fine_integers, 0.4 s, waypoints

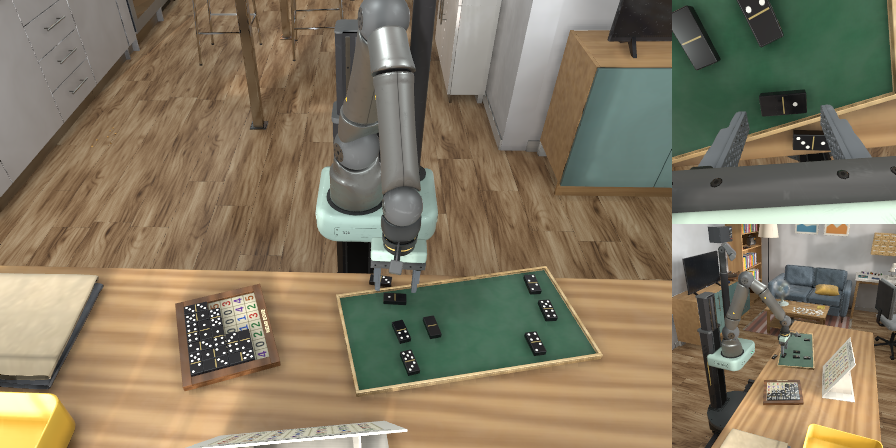R 398 98 60, 0 0 -100, -2 -100 0, 67. Base. Camera 1161 41 912, -75 -7 -66, -7 100 -3
39754,9802,5998,31368,-295,-5,6701,0,0,0

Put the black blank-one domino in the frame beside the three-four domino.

39758,9807,2632,31370,-293,-5,6701,0,-4,0
